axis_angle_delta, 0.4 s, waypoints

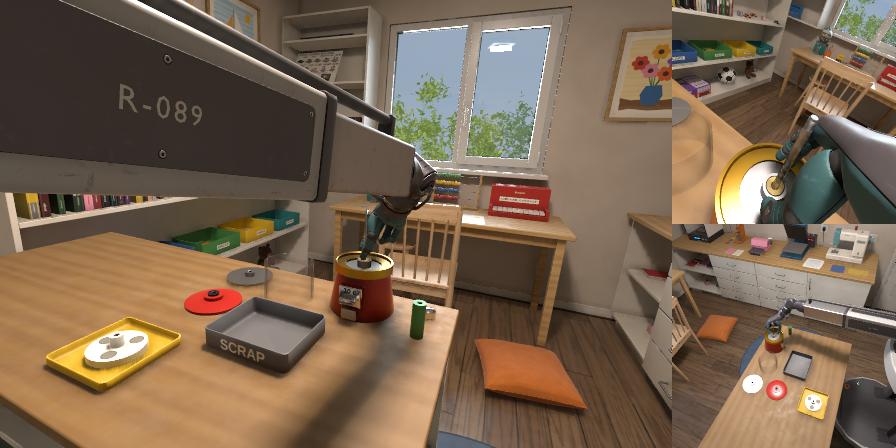R 813 -86 142, -4 33 -94, 99 13 0, 44, tips 15 18 122, 24 76 123, 6 77 123, -9 31 78, -18 33 70. Base. Camera 82 -237 380, 93 28 -24, 30 -95 4

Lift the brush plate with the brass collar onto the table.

position: 0.0 0.1 -2.3; rotation: -1.00 -0.08 0.00 0.5; gripper: 4.4; thumb: 0.0 0.0 0.0; index: 0.0 0.0 0.0; middle: 0.0 0.0 0.0; ring: 0.0 0.0 -0.1; little: 0.1 0.0 0.1
base: 0.0 0.0 0.0
